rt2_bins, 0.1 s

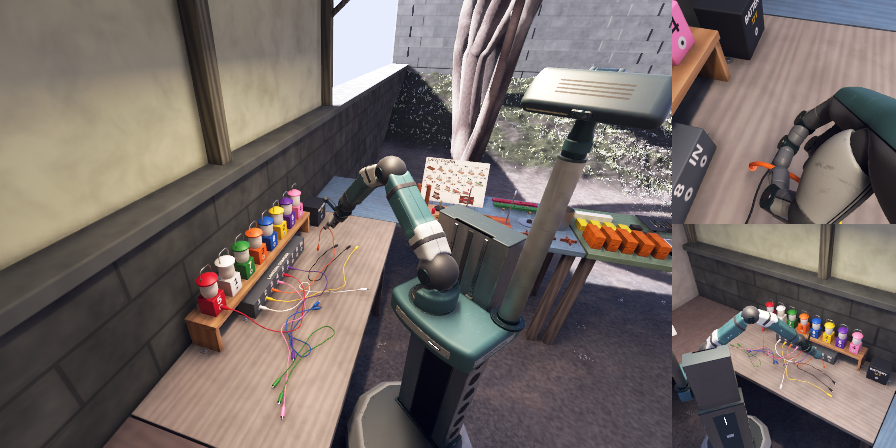R 32 -669 956, 53 -32 -79, -80 -51 -33, 0, tips 19 36 106, 21 49 107, 7 44 63. Base. Camera 709 447 1752, -47 -72 -51, -84 54 2

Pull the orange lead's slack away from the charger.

0 128 128 131 128 127 126 255 128 127 128 128 128 128 128 129 127 128 128 128
